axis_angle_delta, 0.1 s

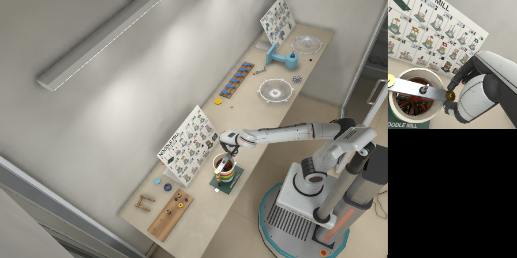R 501 125 197, -1 -1 -100, 93 -37 0, 13, tips 18 41 175, 25 86 176, 9 64 89, -14 61 80, -31 59 72. Base. Camera 88 814 1527, 41 -44 -80, -85 -50 -16

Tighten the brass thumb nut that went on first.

position: -0.1 0.0 0.1; rotation: 0.04 -0.01 1.00 16.8; gripper: 0.9; thumb: 0.4 0.3 0.1; index: -0.3 0.0 0.0; middle: 0.0 -0.1 1.0; ring: 0.0 -0.3 0.9; little: 0.2 -0.3 0.8
base: 0.0 0.0 0.0
